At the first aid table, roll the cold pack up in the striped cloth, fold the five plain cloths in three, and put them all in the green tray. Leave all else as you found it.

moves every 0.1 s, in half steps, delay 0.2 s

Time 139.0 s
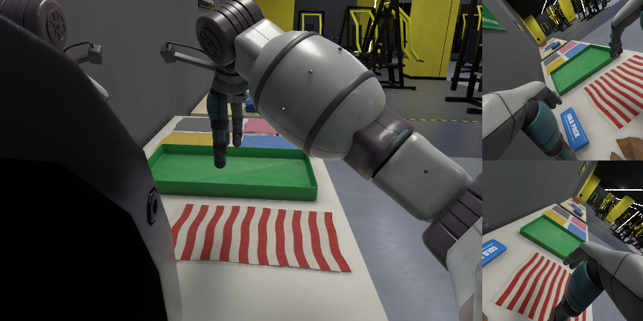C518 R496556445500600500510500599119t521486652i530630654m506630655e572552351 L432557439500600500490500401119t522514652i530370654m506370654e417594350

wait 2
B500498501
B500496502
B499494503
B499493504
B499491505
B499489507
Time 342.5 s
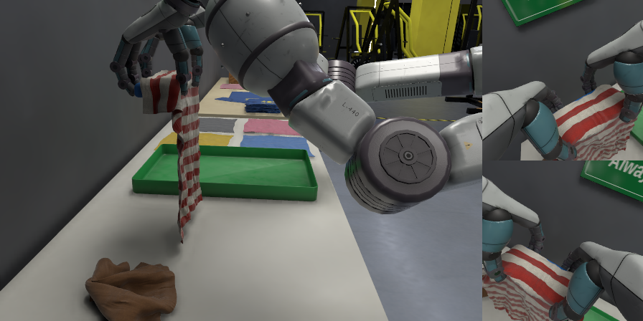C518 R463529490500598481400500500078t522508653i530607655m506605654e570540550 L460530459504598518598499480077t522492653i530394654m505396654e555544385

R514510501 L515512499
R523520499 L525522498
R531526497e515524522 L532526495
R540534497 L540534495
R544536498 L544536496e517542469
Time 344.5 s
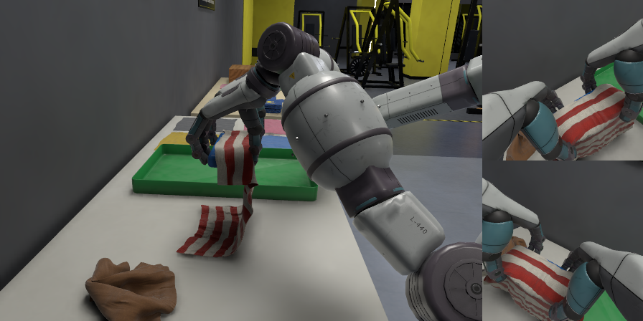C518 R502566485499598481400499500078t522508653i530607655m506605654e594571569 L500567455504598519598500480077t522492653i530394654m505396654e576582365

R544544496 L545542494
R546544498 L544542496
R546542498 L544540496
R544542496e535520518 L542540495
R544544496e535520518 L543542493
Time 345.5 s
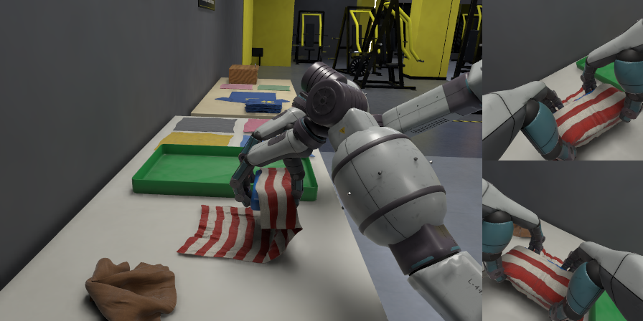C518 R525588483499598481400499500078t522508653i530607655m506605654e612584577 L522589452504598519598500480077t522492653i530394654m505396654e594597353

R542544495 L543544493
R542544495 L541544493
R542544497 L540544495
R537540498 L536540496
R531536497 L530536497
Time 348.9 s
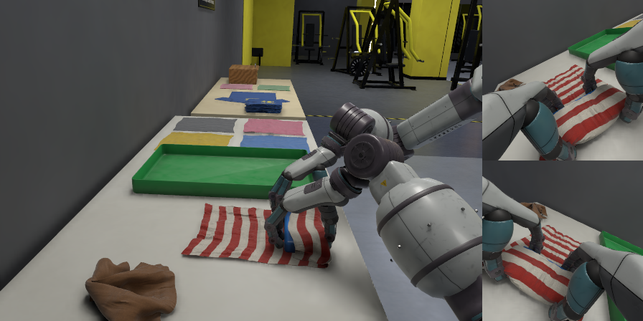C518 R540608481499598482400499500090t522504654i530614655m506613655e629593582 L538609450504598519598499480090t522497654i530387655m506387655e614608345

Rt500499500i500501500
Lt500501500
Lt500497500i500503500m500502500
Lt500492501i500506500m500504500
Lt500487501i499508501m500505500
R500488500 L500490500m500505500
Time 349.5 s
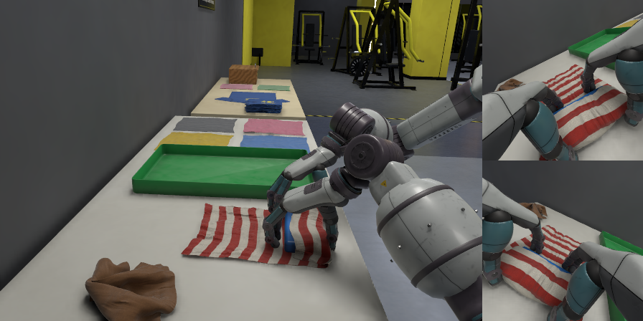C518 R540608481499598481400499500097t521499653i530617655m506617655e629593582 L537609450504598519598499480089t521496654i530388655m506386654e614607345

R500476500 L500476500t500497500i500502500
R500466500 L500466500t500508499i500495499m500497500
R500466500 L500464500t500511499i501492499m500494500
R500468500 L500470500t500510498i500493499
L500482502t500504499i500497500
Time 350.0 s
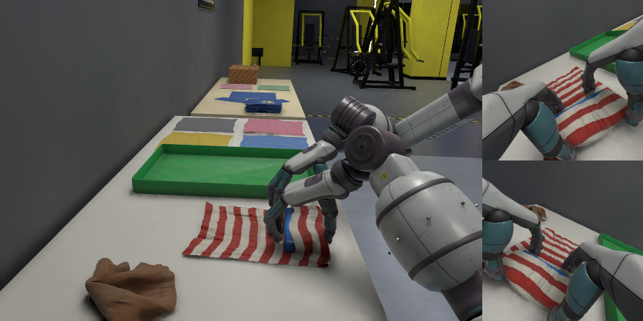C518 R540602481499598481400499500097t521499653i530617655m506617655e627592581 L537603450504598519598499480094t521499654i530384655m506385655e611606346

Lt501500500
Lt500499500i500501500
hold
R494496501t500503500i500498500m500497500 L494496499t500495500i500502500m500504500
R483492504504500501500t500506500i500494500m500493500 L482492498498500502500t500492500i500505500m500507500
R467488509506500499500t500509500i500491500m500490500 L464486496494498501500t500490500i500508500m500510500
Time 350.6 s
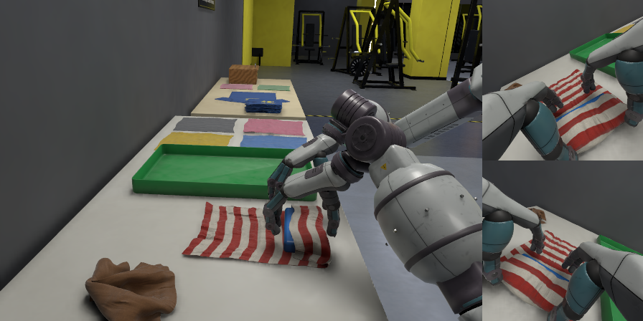C518 R540600481499598481400499500096t521500653i530616655m506616655e625591581 L537601450504598519598499480095t522500653i530384655m506385654e609605347

R452484514510502500500t500510500i500490500m500489500 L446484494489498502500t500489500i500510500m500510500
R436482518513502499500t500511500i500490500m500489500 L430482492487498503500t500489500i500511500m500511500
R424482519515502499500t500510500i500491500m500495500 L420484490487498503500t500496500i500510500m500505500
R418486518515502499500t500502500i500496500m500495500 L416484491485496503500t500496500i500505500m500504500
R418490518514502501500t500502500i500497500e448472478 L413490494485496505500t500501500i500501500m500501500
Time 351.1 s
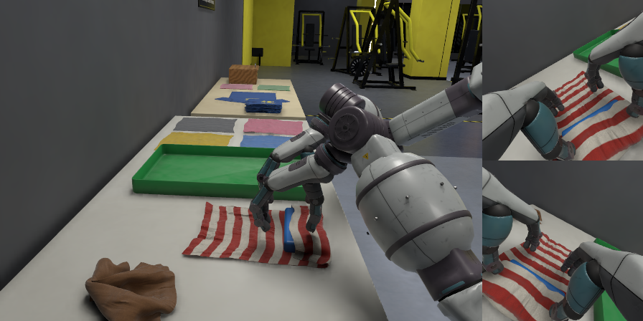C518 R527596486500600490400500502067t522514653i530601655m506601655e615587577 L523597448503599510598499481065t522485653i530399655m506400655e598600351

R418496518514502501500t500499500m500499500e453472481 L415494497487498505500t500495500i500502500m500503500
R418502518t500506499i500494499m500498499 L416502497491498502500t499500500i500501500m500501500
R418510516504500501500t500501500i500499500m500499500 L415508497t500498500i500502500m500501500
R418520518t500503500i500498500m500498500 L414520499i501500500e476482517
R421524515t500499500i500502500m500501500 L420526500t500499500i501500500
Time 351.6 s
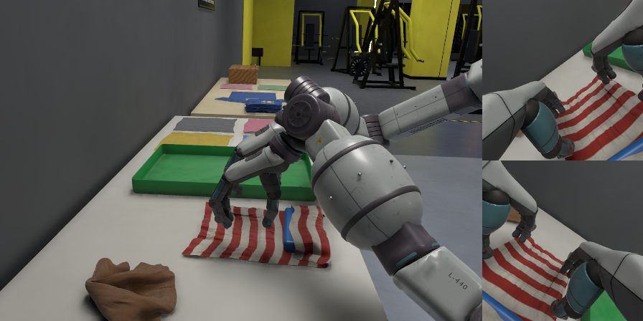C518 R505596491501600500400501503059t522518653i530596654m506598654e603581571 L500597447501600500599499484061t521483653i530402655m506402655e587592359

R429530513m500501500 L428528500i500499500
R442530509m500501500 L445528500i499500500
R457522507 L459522501
R474512504 L475514500
R491506502
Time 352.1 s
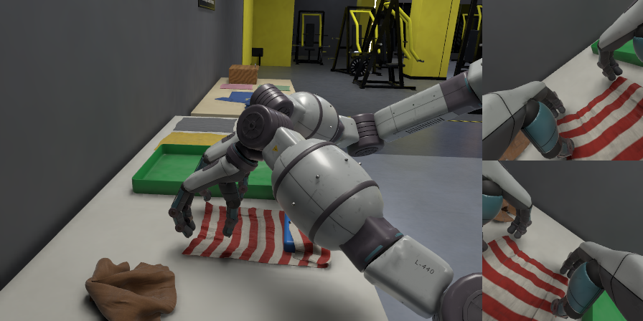C518 R489602494501600500400501503061t522517653i530598654m506598654e598580566 L484603447502600500599498484060t522482653i530402655m506402655e582589364

L498502500
L500500500500500502500
hold
R498504500 L500504500
R496510501 L498512500
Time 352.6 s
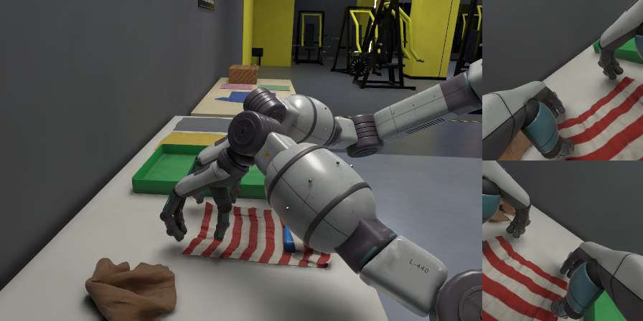C518 R487603494500600500400500503061t522517653i530598654m506598654e598581565 L482604447500600500599500484060t522482653i529402655m506402655e582589364

R494516501 L496516501
R494516499 L496516501
R494516499 L496516501500500502500
R494516501502500500500 L496518501
R496514501 L496514501
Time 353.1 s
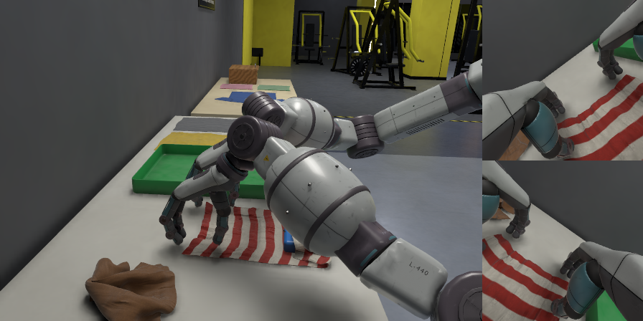C518 R486606494500600500400500503061t522517653i530598654m506598654e599582565 L481607447500600500599500484060t522482653i529402655m506402655e583591364

hold
L500502500
hold
hold
R500502500 L500502500
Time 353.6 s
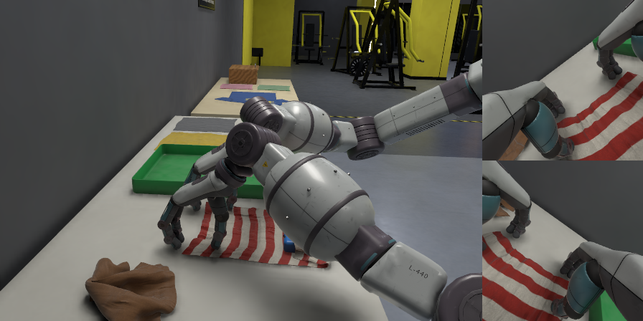C518 R485608494500600501400500503061t522517653i530598654m506598654e599582564 L481610447500600500599500484060t522482653i529402655m506402655e583591364

R500504500 L500504500
R500508500 L500506500
R500508500 L500506500
R500508500 L500508500
R500506500 L500508500
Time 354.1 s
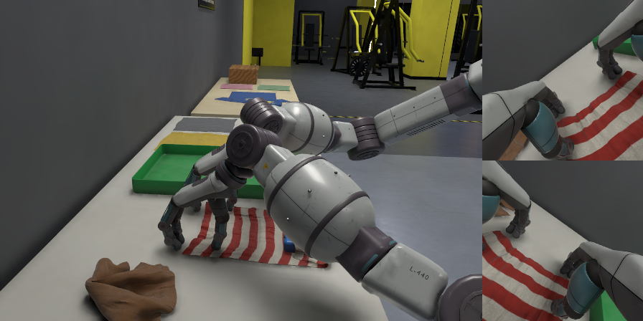C518 R485609494500600501400500503061t521517653i530598654m506598654e599583564 L481611447499600500599500484060t522482653i529402655m506402655e584592364

R500508500
hold
hold
Rt500503500i500497500m500497500 L500508500t500497500i500504500m500504500
R502508500500500498500t500505500i500495500m500495500 L502508498500500500500t500495500i500505500m500505500
R504508501m500495500 L504508499i500505500m500505500
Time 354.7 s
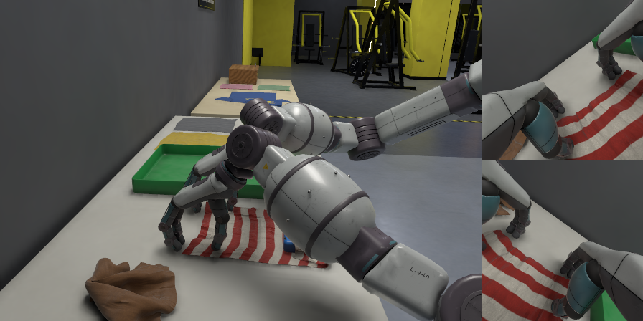C518 R486610494500600501400500503060t521518653i530598654m506598654e599583564 L481611447500600500599500484058t521482653i529403655m506403655e584592365

R504508501t500504500i500495500m500495500 L504508499t500496500i500505500m500505500
R506508501t500504500i500495500m500495500 L504506499t500496500i500505500m500505500
R506508501i500495500m500495500 L504506499i500506500m500505500
R506508501t500503500i500495500m500495500 L504506499t500497500i500506500m500505500
R506508499t500503500i500495500m500495500 L504506499t500497500i500506500m500505500
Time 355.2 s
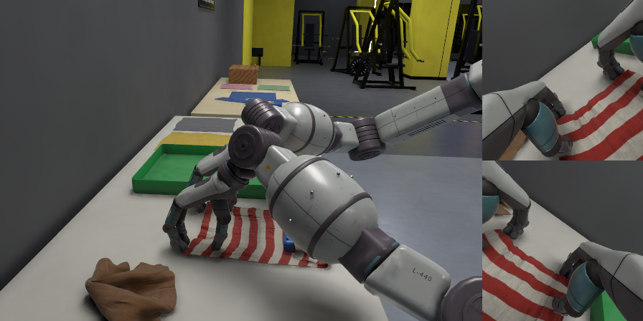C518 R487610494501600500400501503046t522525653i530592655m506589654e599583564 L483611447500600500599500483044t521476653i529410655m506412655e584592364

R506506499t500503500i500495500m500495500 L504506499t500497501i501506500m500505500
R506508501t500503500i500495500m500495500 L505508497t500497501i501506500m500505500
R506508501t500503500i500495500m500495500 L505506497t500496500i500506500m500505500
R506508499t500503500i500495500m500495500 L504508499t500495500i500506500m500505500
R506506499t500503500i500494500m500495500 L504506499t500495500i500506500m500505500
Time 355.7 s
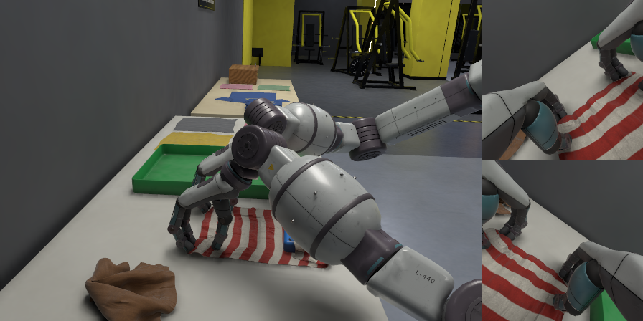C518 R489609494500600500400500503035t522530653i530587655m506581654e600584565 L484611447500600500599500483030t521470653i530419655m506420655e585593363

R506508499t500503500i500494500m500495500 L504506499i500507500m500505500
Rt500503500i500494499m500495500 L504508499t500495500i500507500m500505500
R506508499t500503500i500493499m500495500 L504506499t500495500i500507500m500505500
R506506499t500503500i500494500m500495500 L506506499t500495500i500507500m500505500
R506506501t500503500m500495500 L506508499t500494500i500507499m500505500
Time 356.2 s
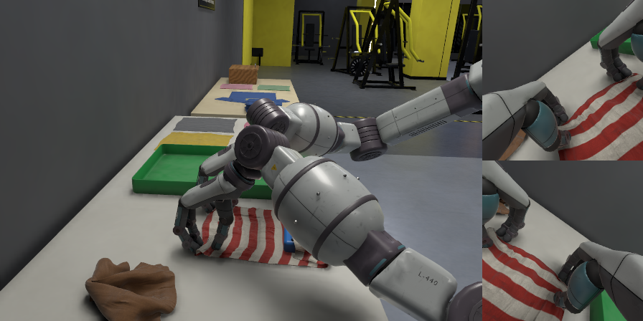C518 R490610494501600501400501503023t522534653i530580654m506574654e601584566 L485610447500600500599500483017t521465653i530428655m506427655e586593363

R504506501498500498500t500503501i500496500m500495500 L504508499t500494500i500508499m500505500
R506508499i500494500m500495500 L504506499t500494500i500507499m500506500
Rt500504500i500494500m500495500 L504508499t500494500m500506500
R502508500t500505500i500494500m500495500 Lt500493499i500504499m500506499
Rt500505500i500493500m500495500 Lt500495499m500502499
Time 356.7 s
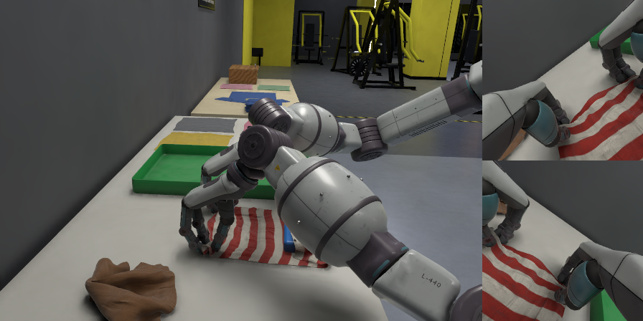C518 R491609494501600500400501503010t522539653i530574655m506565655e602584566 L487610446500600500599500484001t521458654i530436655m506435655e587594362

Rt500505500i500493499m500496500 L498506500t501488497i499509497m500503498
Rt500505500i500492499 L498506500t502482494i499513495m500505497
Rt499505500i500493499 Lt502480493i499514494
Rt499506500i500494500 Lm500505498
R500508500t500507499i500495499
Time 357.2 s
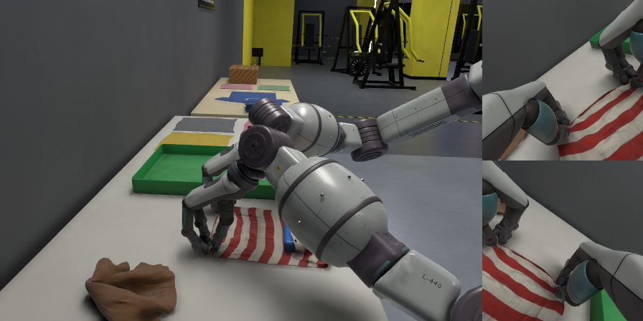C518 R491609494501600500400501503000t522544654i530565655m506562655e602584566 L487610446500600500599500484000t521455653i531437655m506439653e587594362

Rt500509497i500494498m500496498
Rt501517495i500489496m501494497
Rt502523492i499486494m501492496
hold
hold
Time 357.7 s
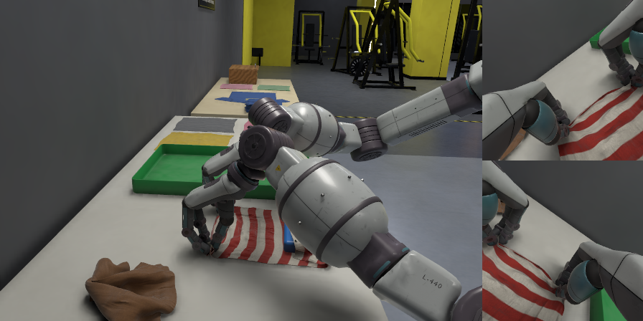C518 R491609494502600500400502503000t522545654i530562655m506561655e602584566 L487611446500600500599500484000t521454653i531437655m505440653e587594362

R504500501502500502500 L502498500
R508492502501500504500 L506488499502500502500
R512478501500500508500 L513476499501500506500
R518464500500500510500 L519464498502500509500m501503498
R526456496502498511500 L525454498502500509500
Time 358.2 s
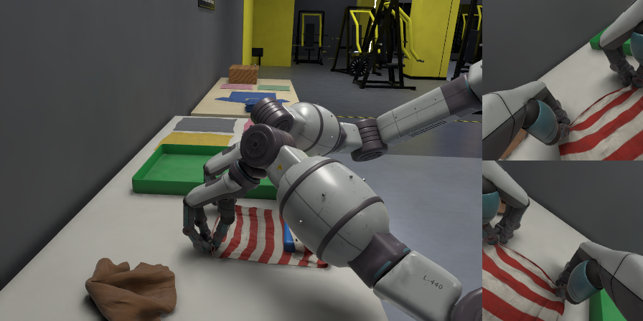C518 R492607494499600500400499503000t521544654i529562654m506561655e603584568 L488608446498600500599502484000t521454653i531437655m505440653e587594361

R530454497 L528452496
R533454497502500502500 L531454497500500502500
R535454498 L535456498
R537456498 L540456497
R540458497e500486516 L542458497
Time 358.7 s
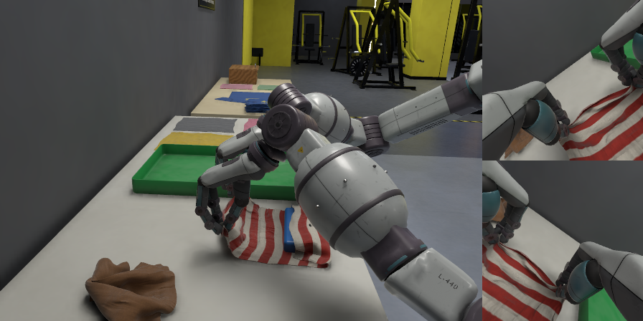C518 R500596493493600501400493502000t521544654i529562654m506561655e605583571 L495596445493600501598507484000t521454653i531437655m506439653e588593357

R544464496 L542462497
R546468496 L544468496e499492485
R546470496 L546470496
R548472495 L550474495
R546478494 L548478497
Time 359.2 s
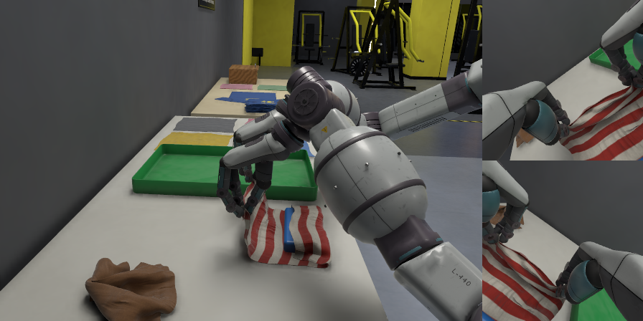C518 R513585492493600501400493502000t521544654i529562654m506561655e606580575 L508586444493600501598507484000t521454653i531437655m506439653e588592354

R542482497 L542482497
R533488499 L531488497
R523492499 L523494497
R513498499 L513498499
hold
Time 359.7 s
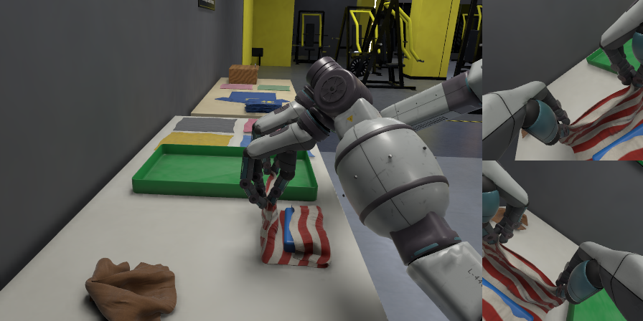C518 R521581492493600501400493502000t521544654i529562654m506561655e608580577 L517582443493600501598507484000t521454653i531437655m506439653e590592352

hold
R498500500
hold
hold
hold
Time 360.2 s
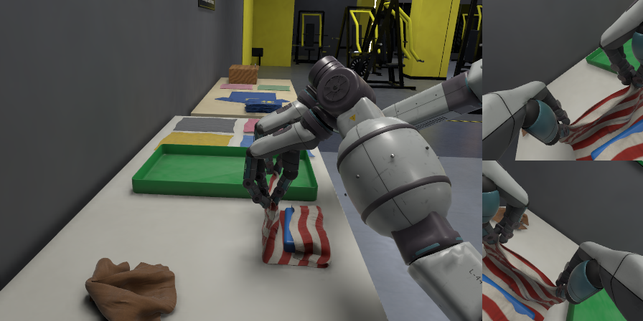C518 R522582491493600501400493502000t521544654i529562654m506561655e608580577 L517582443494600501598506484000t521454653i531437655m506439653e590592353

R506494499 L506494499
R515488499498500500500 L515488499
R525480498 L525480498
R535476498e502490509 L534478495
R544476496e502490511 L542478495498500498500
R550482495498500498500 L548484495
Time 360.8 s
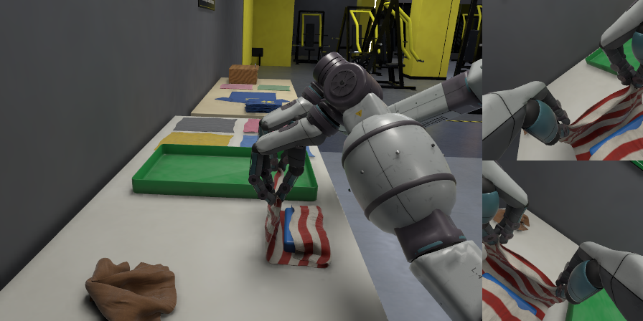C518 R526578491493600500400493502000t521544654i529562654m506561655e608579578 L521579443493600501598507484000t521454653i531437655m506439653e590592352

R552492496 L552494496
R552498496499502496500 L554500496498500498500
R557508495 L557508495499500496500e516506485
R557512495501500496500 L557512495e513492470
R553518494 L552518496e510480457
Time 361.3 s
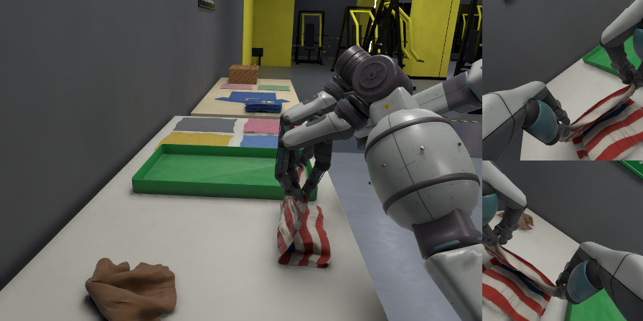C518 R541577489495600499400495503000t521544654i529562654m506561655e611580580 L536578441495600501599505484000t521454653i531437655m506439653e593593350

R549522493 L548522495499500496500e509476453
R544532496499500496500 L542530495e513478454
R542538497 L540538495e523494462
R538544496501500496500 L538546496e531510474
R534546495 L535548498501500496500
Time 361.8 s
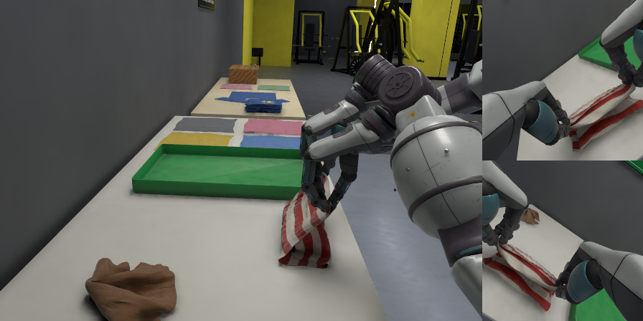C518 R552583488497600499400497503000t521544654i529562654m506561655e618584582 L547584440497600500599503484000t521454653i531437655m506439653e596589339

R531548497500500498500 L531548497
R530550497 L528550496
R525552498 L525552498
R521552499e540512513 L521552499
R513548499500500502500e536508514 L513548499500500502500
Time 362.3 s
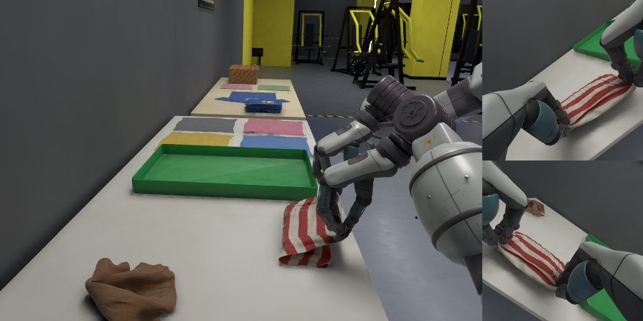C518 R560596487498600500400498503000t521544654i529562654m506561655e627589584 L555597439498600500599502484000t521454653i531437655m506439653e606594334

R509544498 L506544499
R504536499500500502500 L504536499500500502500
R502524500 L502524500
hold
R500504500 L500506500
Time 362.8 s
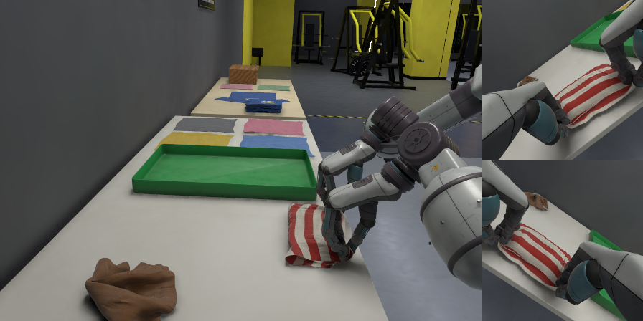C518 R562606487497600500400497503000t521544654i529562654m506561655e634591586 L557607439497600500599503484000t521454653i531437655m506439653e613597331

L500502500
hold
hold
R502504500 L502504500
R504508501 L504508499
R504510501500500498500 L504510499500500498500
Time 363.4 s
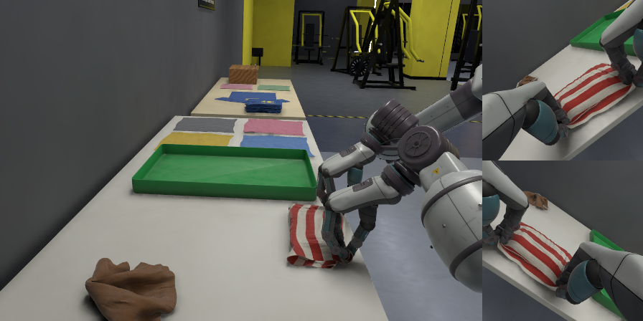C518 R562607487497600499400497503000t521544654i529562654m506561655e635592586 L557608439497600500599503484000t521454653i531437655m506439653e613597331

R504508501 L504508499
hold
R502502500 L502506500
hold
hold
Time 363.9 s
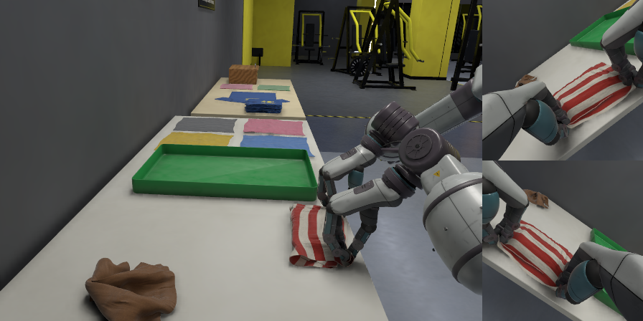C518 R563608487497600500400497503000t521544654i529562654m506561655e636592587 L558609439497600501599503484000t521454653i531438655m506439653e614598331

hold
R504502499t502519493i500494497m500497497 L504504499t502485495i498510496m500501499
R506502499t501507497i500503500m500507499 L509504498t501496498i498498499m500492501
R511500498t501494499i500515501m500511498 L511504498t501508500i499486501m500487500
R511500498t500491499i500519501m500517501 L511502498t501511500i499483501m500487500
Rt500488500i500519499m500517501 Lt501513501i500481500m500485501
Rt500493500i500512498m500510501 Lt500506501i500486499m500491502
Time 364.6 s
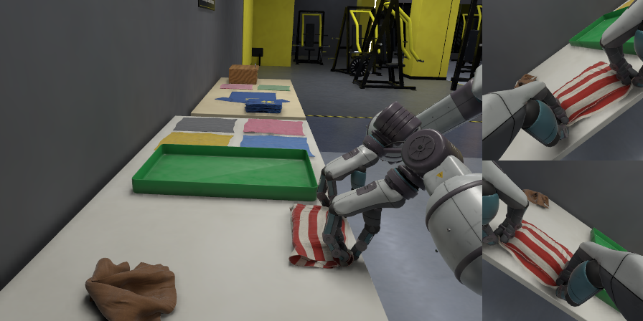C518 R565608487498600500400498503011t521541653i530572655m506572653e637592587 L560609439497600501599503484011t521460653i530428655m506428653e616598330

Rt500498500i500508499m500503500 Li500490498m500495501
hold
Li500497500
Ri500501500 Li500500501
Ri501500500 Li500501501
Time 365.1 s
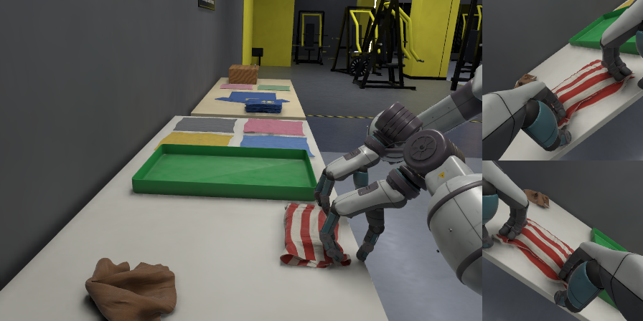C518 R565608487498600500400498503028t521535653i530585654m506581654e637592587 L560609439498600501599503484029t521466654i529413654m506419654e616598330

Ri501499500 Li501502501
Ri500498501 Li501503501
R500492500500500498500 L500492500500502498500i500503500e490490500
R498480500501500494500i500498501 L500480500499502496500i500503500
R496466501502498492500i500498500 L496466499498500491500i500503500
R491456502500500490500 L492458500498500489500i500502500
R484454500e454484487 L483454504
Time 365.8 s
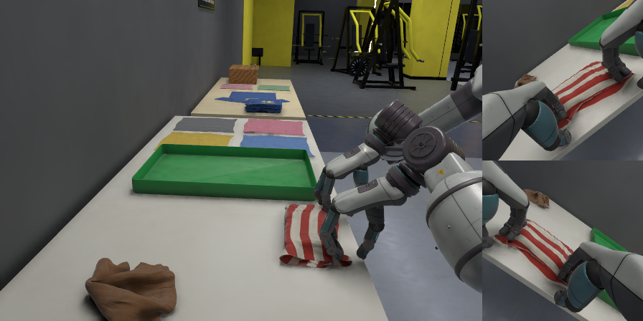C518 R565604487501600500400501502027t521535653i530582655m506581654e633592585 L560605439501600500599499483027t521466654i530418655m506419654e612597331

R474454496e454484487 L477456509
R474464496 L475464511
R476474497 L477474509
R486488499 L487488505
R494494499
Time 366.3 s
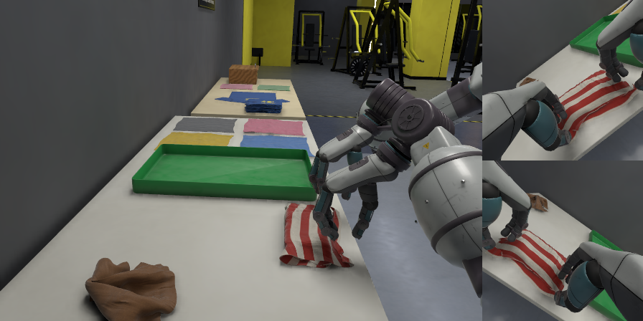C518 R560595486504600500400504503027t521535653i530581655m506581654e623588582 L555596440503600500598497483026t521466654i530419655m506419654e603594337

hold
hold
R496502499t500499500i500501500m500501500 L496502501502500498500i500499500m500499500
R490504500498498500500t500495500i500505500m500505500 L491502504t500504499i500496500m500496500
R482504498496498501500t500492500i500508500m500508500 L484504507504500499500t500507499i500493500m500492500
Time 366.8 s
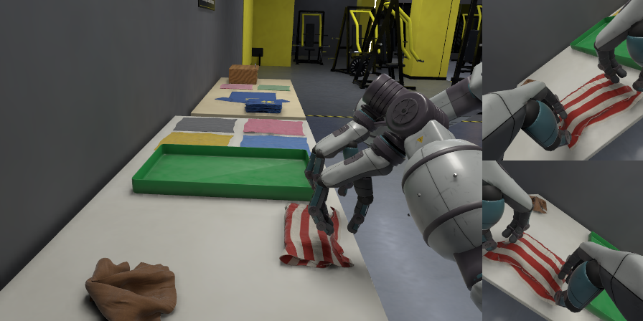C518 R559594486504600500400504503027t521534653i530581655m506581655e623588582 L554595441504600500598496483026t521466654i530419655m506419654e602594338

R476504497493500503500t500490500i500510500m500510500 L479504510506500501500t500510500i500490500m500490500
R472504496491500502500t500489500i500511500m500511500 L475504511510502500500t500511500i500489500m500489500
R471504493489500502500t500489500i500511500m500511500 L473502512510502500500t500511500i500489500m500489500
R468504495489500502500t500488500i500511500m500511500 L471504512510502500500t500511500i500489500m500489500
R468506495489500504500t501488500i500511500m500511500 L471506512512502501500t500512500i500489500m500489500e505502497
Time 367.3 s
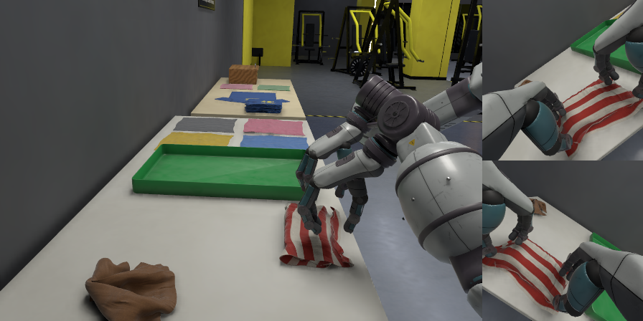C518 R553594485503600495400503502052t521522653i530594655m506594655e623589582 L549596443504600505598497482050t521477653i530406655m506406654e603595338

R468506495489498504500t501488500i500511500m500511500 L469506511512500501500t500512500i500489500m500489500e505502495
R469506493489498502500t500489500i500511500m500511500 L471504512510500500500t500512500i500489500m500489500
R470502495489500502500t500489500i500511500m500511500 L473502512510502502500t500511500i500489500m500489500
R474504496491500502500t500490500i500510500m500510500 L477504509508502502500t500511500i500489500m500489500
R480504497493500503500 L482504506508500502500
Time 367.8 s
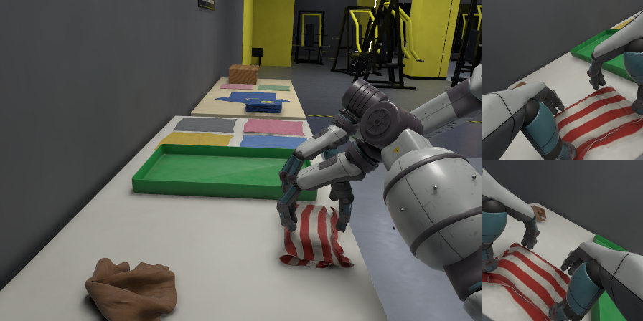C518 R544596483501599485400501501091t521503653i530614655m506614655e625591581 L541597447504599515598499480089t521497653i530387655m506387655e603596339

R486502497 L488502506
R494502499498500502500 L493502503
hold
hold
hold
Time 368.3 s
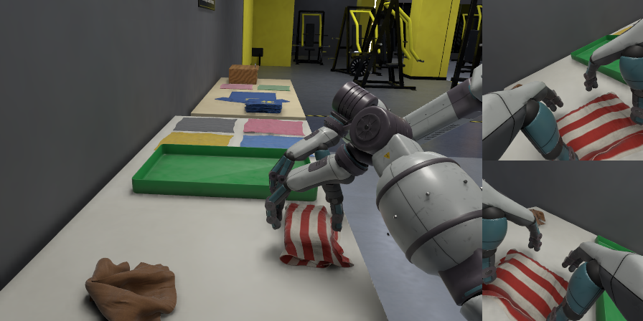C518 R541596482500598481400500500104t521496653i530620655m506620655e625592581 L538597449504598518598500480104t521504653i530380655m506380655e604597339

R500504498t500504500i500497500m500497500 L502504500t500497500i500503500m500503500
R499510496t500502500i499500500m500499500 L500510502i500501500m500501500
R499518494t500508501i499496501m500497500 L499518504t500492501i499505501m500503500
R499522494t500501500i500499500 L499524506t500498500i500502500m500502500
R499528496t500504500m500499500 L501530506502500498500t500496500i500503500
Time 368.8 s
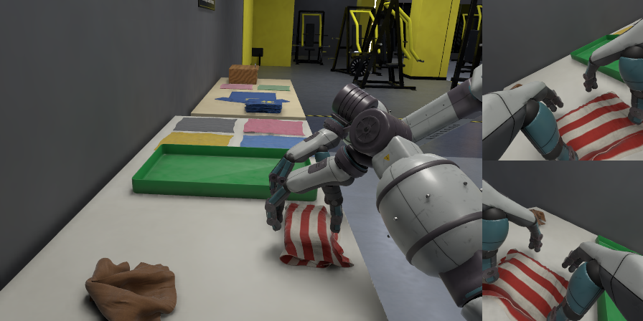C518 R541599482500598481400500500097t522501654i529618655m506618655e626592580 L538600449504598518598500480096t521499654i530383655m506382655e605597339

R499530496t500509501i500495501m500497500e514506503 L499532504t500490501i500506500m500503500
R498530498t500498500i500500499m500499500e514504503 L500532502t500502500i500499500m500501500
R500528500i500500499e514506503 L500526500
R500526500t499495499m500501500e514508501 L500524500t500506499
R498518500t499498499e510506502 L498518500t500504499
